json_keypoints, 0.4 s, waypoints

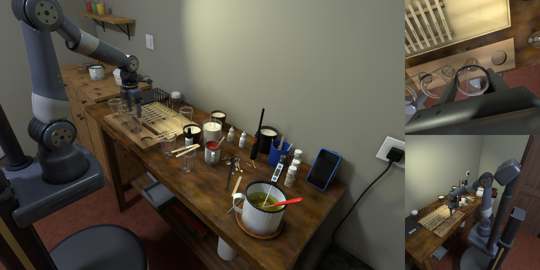R 398 59 127, 0 0 -100, 0 -100 0, 69. Base. Camera -57 -816 618, 61 58 -54, 71 -70 4
{"arm": {"points": [397.9, 59.1, 246.9, 398.2, 103.5, 126.8, 398.1, 14.2, 126.9]}, "base": [0.0, 0.0, 0.000]}

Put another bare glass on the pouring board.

{"arm": {"points": [396.2, 59.1, 227.7, 396.5, 100.5, 107.7, 396.4, 17.2, 107.8]}}
